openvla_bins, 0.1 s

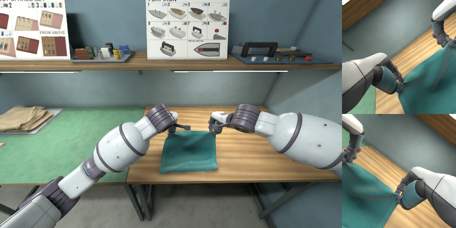R 229 94 693, -1 71 71, -9 -70 70, 0, tips 22 50 151, 30 71 154, 6 71 153. L 5 93 694, 2 70 71, -14 70 -70, 0, tips 22 -47 154, 31 -64 155, 6 -63 155. Base. Head 0 37. Camera 1402, 0 -80 -60

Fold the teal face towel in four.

128 122 121 133 128 128 0 128 128 128 128 128 128 128 128 128 128 122 121 133 128 128 0 128 128 128 128 128 128 128 128 128 128 128 128 128 128
